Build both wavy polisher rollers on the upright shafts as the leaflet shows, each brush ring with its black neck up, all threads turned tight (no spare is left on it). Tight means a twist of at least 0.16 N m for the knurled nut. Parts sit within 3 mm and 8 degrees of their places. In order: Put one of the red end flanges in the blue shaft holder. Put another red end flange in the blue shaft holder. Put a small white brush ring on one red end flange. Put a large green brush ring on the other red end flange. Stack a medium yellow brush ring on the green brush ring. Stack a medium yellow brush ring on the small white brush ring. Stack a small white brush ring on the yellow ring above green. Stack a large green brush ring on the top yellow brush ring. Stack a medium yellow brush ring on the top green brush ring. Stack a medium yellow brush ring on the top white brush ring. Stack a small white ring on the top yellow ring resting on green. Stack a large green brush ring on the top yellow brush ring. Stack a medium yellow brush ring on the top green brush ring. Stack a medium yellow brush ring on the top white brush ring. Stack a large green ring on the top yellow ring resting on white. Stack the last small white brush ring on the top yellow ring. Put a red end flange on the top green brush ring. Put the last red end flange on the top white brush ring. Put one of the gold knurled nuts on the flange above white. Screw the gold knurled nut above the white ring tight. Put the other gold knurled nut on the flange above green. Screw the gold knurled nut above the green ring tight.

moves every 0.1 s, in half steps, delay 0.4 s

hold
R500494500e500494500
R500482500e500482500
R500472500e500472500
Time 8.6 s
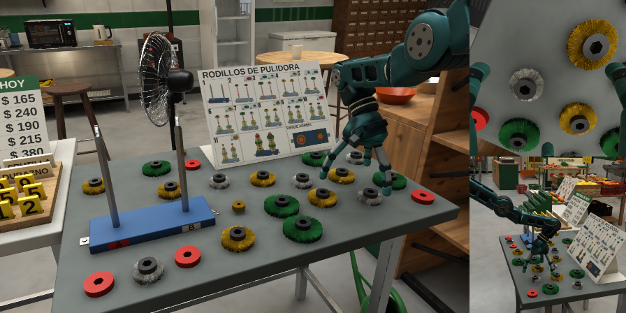C525 R573596434500600500455500589148t500416653i573542653m427542653e580514391

R500472500e500470500
R500482500e500480500
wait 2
R500500500500504500500t500501500i499500500m501500500
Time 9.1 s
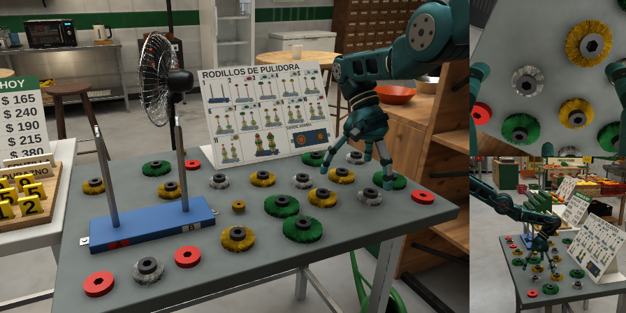C525 R573592435500600500455500589148t500416653i573542653m427542653e580511391

R500500500501508498500t500507500i494497500m506497500
R502502501502516497500t500512500i490494500m510494500
R502504501504520498500t500511500i490494500m510494500
R503504502504524498500t500509500i491495500m509495500
R504504501502526497500t500506500i491495500m509495500
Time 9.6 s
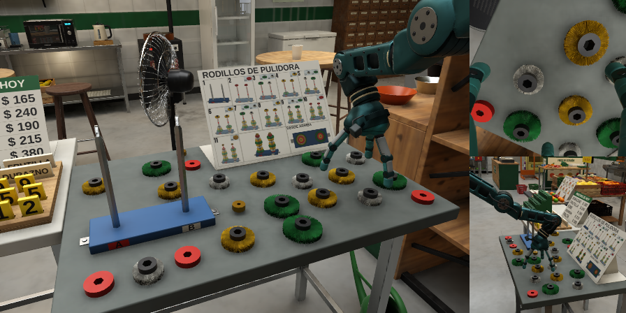C525 R573591435500600500457500590148t500416653i572542653m428542653e580509391

R504502501502528497500t500505500i491495500m509495500
R504502501503528500500t500505500i491495500m509495500
R506502499503530500500t500506500i491495500m509495500
R507502501501530498500t500508500i490495500m509495500
R507502501501530498500t500508500i492495500m508495500
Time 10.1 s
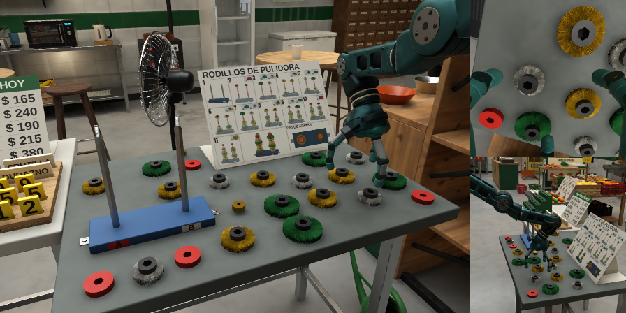C525 R574592435503600503476498597117t500432653i557533653m443533653e581509391

R509502502501532498500t500508500i496498500m504498500
R510502500501532498500t500508500i497498500m503498500
R510500500500532500500t500498500i499499500m501499500
R513502500500534500500t500501500i492495499m508495499
R514502501500534500500t500502500i499500500m501499500
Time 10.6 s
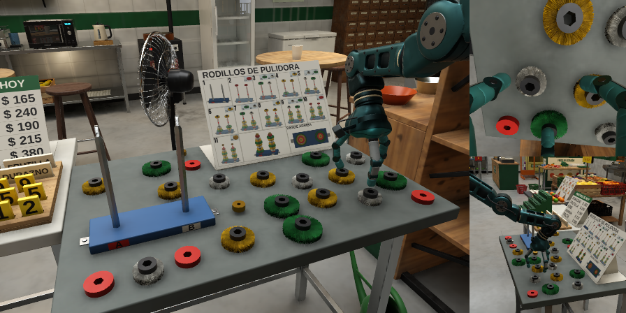C525 R576592435506600503504496600091t500442653i545526653m455526653e584511390

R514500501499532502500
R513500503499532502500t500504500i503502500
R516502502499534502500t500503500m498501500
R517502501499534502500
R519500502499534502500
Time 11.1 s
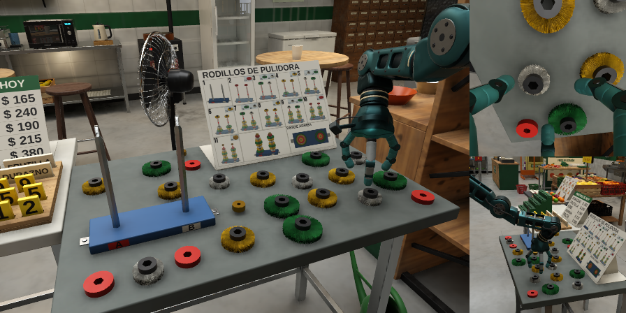C525 R579593435507600501535496594080t500447653i540523653m460523653e588513389

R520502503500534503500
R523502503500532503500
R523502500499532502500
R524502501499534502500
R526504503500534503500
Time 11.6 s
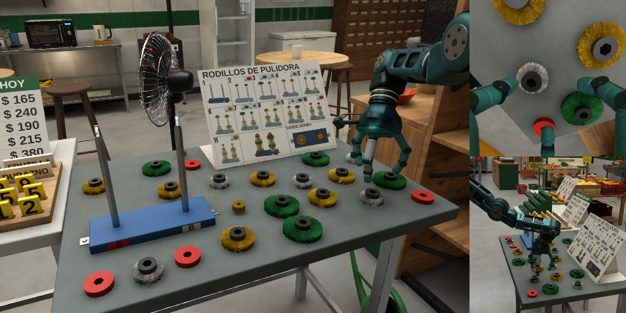C525 R583593436506600498562498578082t500450653i543525652m457525653e593515388

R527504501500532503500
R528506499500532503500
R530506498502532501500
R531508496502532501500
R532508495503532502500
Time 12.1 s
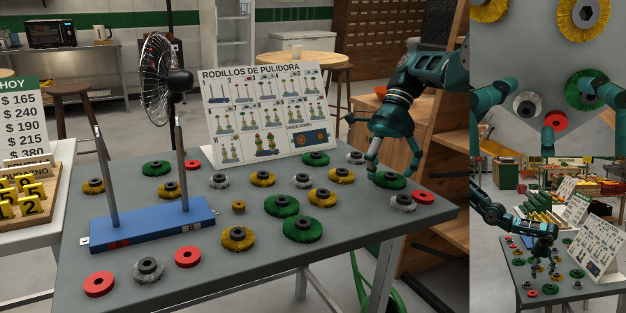C525 R590594436503600496583500555082t500450653i543525652m457525653e599518385

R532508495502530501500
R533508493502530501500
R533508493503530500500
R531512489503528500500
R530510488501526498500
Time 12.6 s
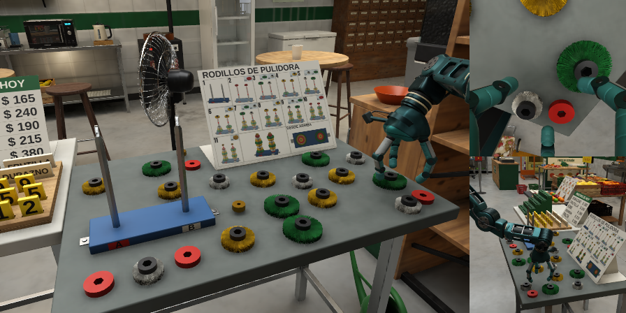C525 R598596435500600497596501528082t500450653i543525652m457525653e605524379

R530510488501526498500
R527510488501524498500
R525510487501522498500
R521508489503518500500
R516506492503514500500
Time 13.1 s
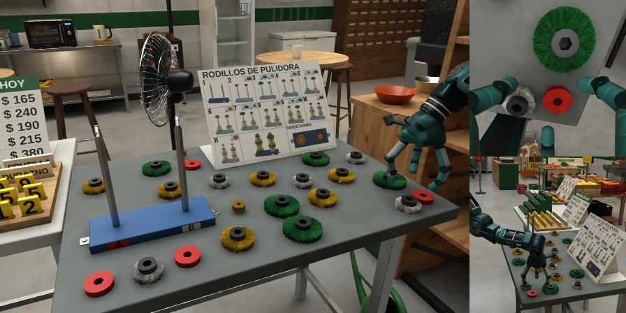C525 R607598433499600498600501502082t500450653i543525652m457525653e609529372

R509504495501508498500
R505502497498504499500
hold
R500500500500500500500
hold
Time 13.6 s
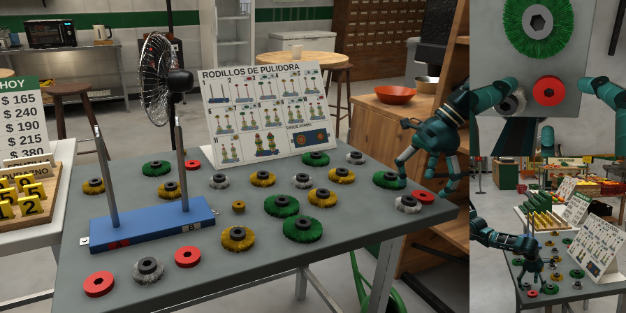C525 R612600430500600500599500485082t500450653i543525652m457525653e610533365

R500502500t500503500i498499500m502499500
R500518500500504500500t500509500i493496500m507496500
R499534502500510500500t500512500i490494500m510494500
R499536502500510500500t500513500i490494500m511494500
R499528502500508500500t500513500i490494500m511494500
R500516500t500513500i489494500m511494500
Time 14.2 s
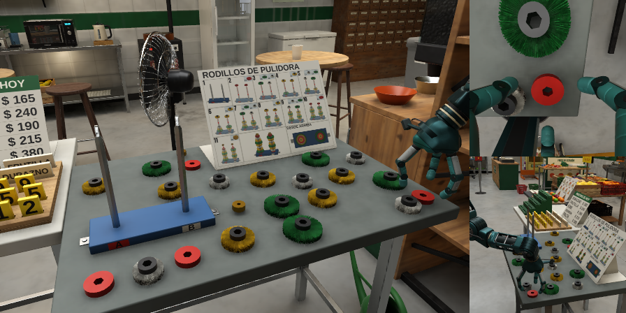C525 R613600430500600500599500484081t500451653i542524652m457525653e610533365

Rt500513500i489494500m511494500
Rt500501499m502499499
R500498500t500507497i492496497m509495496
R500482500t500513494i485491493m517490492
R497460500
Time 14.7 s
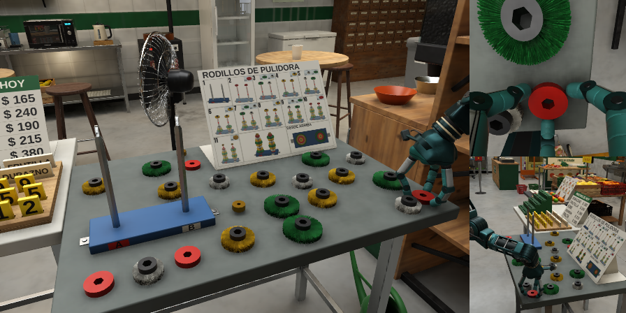C525 R612608430500600499597500477048t500470653i529517653m471516653e611532366

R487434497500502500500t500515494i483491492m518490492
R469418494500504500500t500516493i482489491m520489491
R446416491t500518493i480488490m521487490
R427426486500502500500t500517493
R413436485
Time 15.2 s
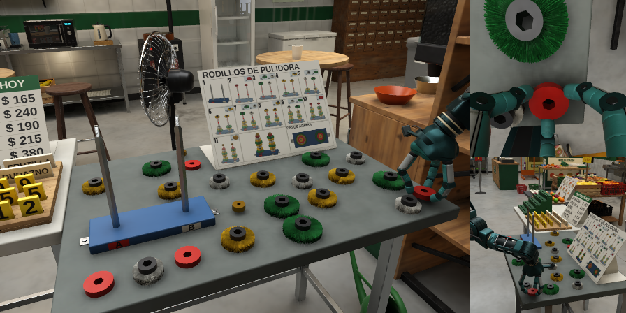C525 R612604430500600500597500477044t500471653i527515653m473516653e610533364

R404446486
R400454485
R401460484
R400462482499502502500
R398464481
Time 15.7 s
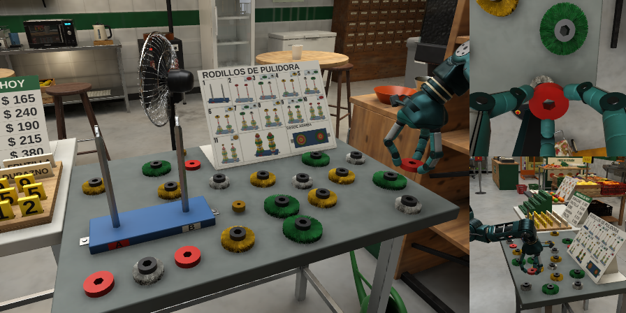C525 R597583428500600501597500475043t500472652i527515652m473516652e603537359

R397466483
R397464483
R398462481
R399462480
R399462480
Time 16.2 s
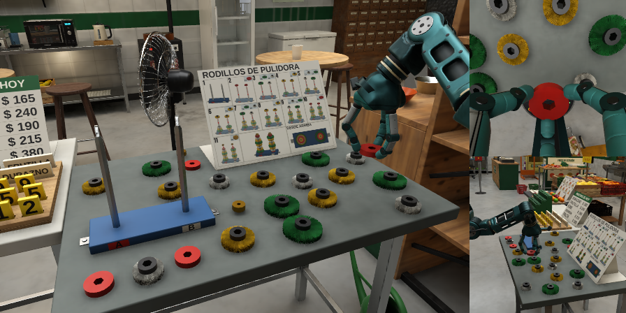C525 R570572423500600500597500474043t500472652i527515652m473516652e593538357

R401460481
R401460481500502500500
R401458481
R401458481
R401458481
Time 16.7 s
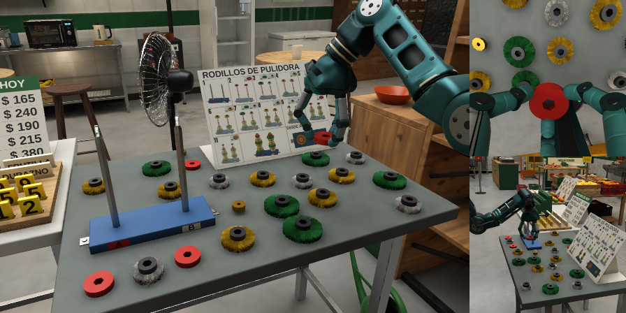C525 R543562418500600500597500474043t500472652i527515652m473516652e582536359

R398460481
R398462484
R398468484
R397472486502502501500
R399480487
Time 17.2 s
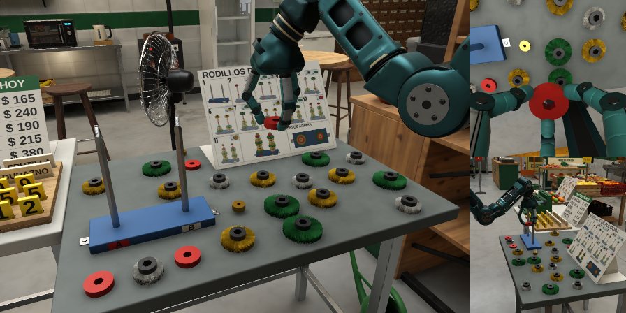C525 R516551413501600500596499473043t500472652i527515652m473516652e566529363

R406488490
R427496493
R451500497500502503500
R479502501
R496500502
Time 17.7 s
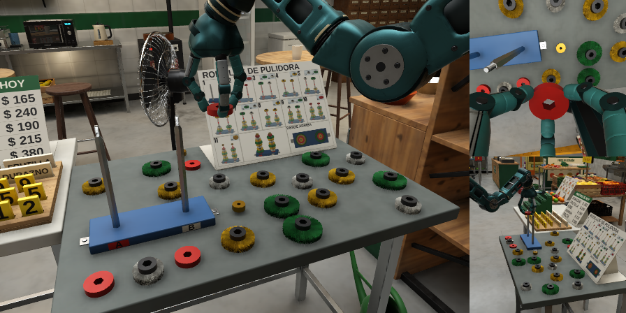C525 R488543408501600500596499472043t500472652i527515652m473516652e549516365

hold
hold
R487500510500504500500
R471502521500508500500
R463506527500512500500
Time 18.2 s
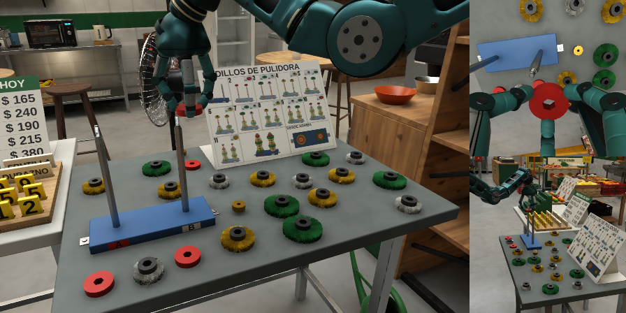C525 R477543407500600500596500471043t500472652i527515652m473516652e542510365

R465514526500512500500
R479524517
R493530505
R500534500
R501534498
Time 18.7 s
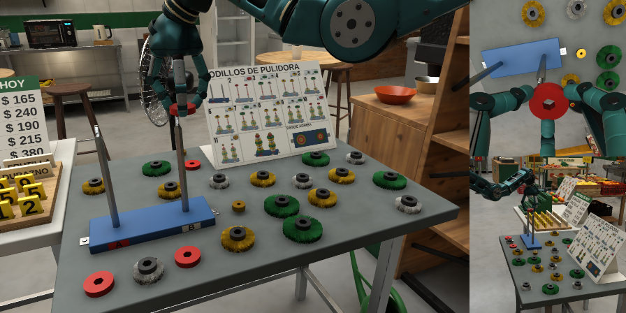C525 R472544411500600500594500466043t500472652i527515652m473516652e539505367

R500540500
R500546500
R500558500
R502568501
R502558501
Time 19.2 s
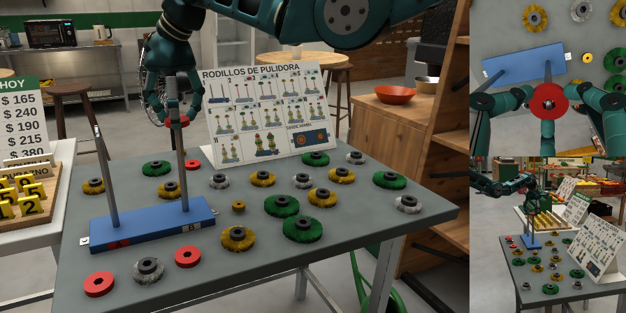C525 R469552413500600500593500464043t500472652i527515652m473516652e538502367

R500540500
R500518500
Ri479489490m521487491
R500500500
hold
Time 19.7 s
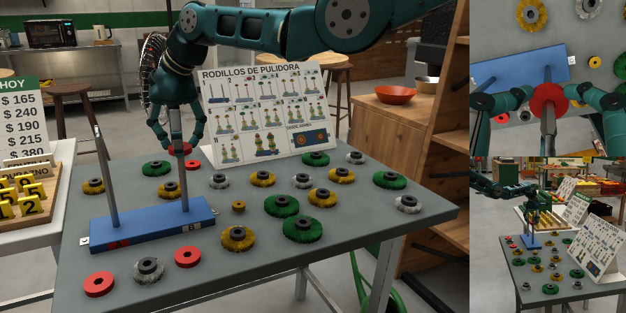C525 R469567413500600500593499464043t500472652i527515652m473516652e538503367

Ri479489490m521487490
Rt500513495i484492493m516490493
Rt500504498i494497498m506496498
R500498500t500499500i501500500m499500500
Rt500499500m499501500
Rt500499500i501501500m498501500
Rt500498500i502501500m498501500
R500496500t500493500i505503500m496503500
R501478498t500488500i509505500m491505500
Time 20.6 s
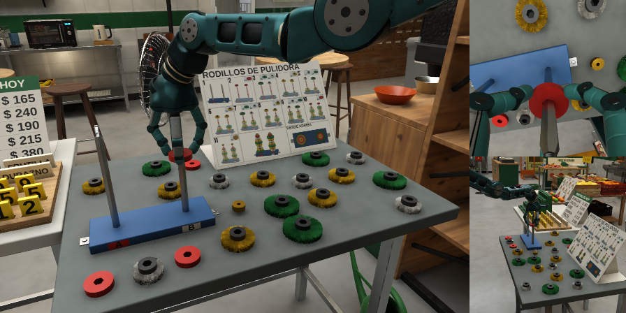C525 R469569413500600500593500464046t500470652i528516652m472516653e538503367

R501456498t500484500i513507500m488507500
R500428500t500487500
R502408497500498500500
R514410483500486500500t500497500
R530426462498470499500
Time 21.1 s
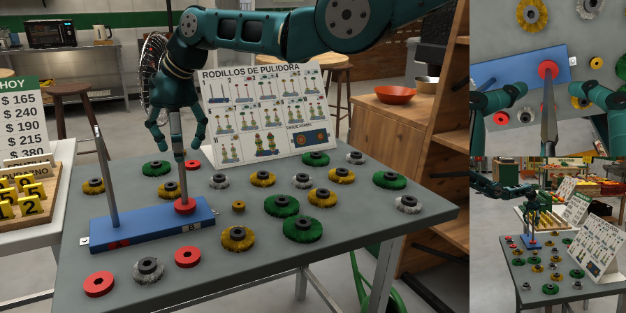C525 R469566413500600500593500464062t500461653i534520653m465520653e538503367

R546460444498462499500
R558492436498460499500
R565522439500460497500
R565542449500462497500
R561562461498462499500
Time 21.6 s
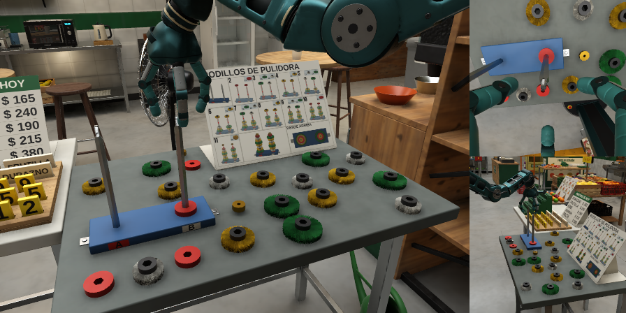C525 R473545408499600500597501477081t500451653i542524652m458524653e540507366

R558572472498460499500
R554578479498460499500
R550582485498460499500
R545584487498462499500
R542584492498462499500
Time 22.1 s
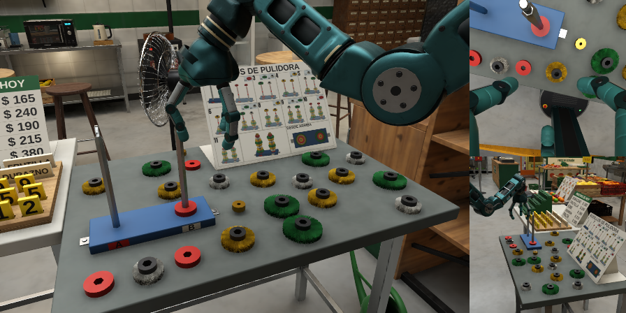C525 R490554394499600501599500513081t500451653i542524652m458524653e552523359

R538584494498464499500
R534578496500466500500
R525558497500474500500
R517540498500482500500
R508520499
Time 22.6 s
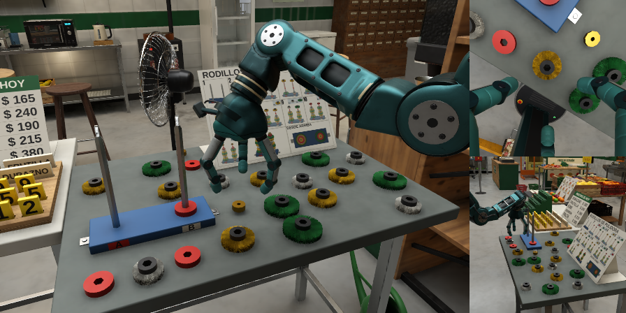C525 R501574391500600500590500544081t500451653i542524652m458524653e564532354

hold
R500500500500500500500
hold
B500500501
B500500510
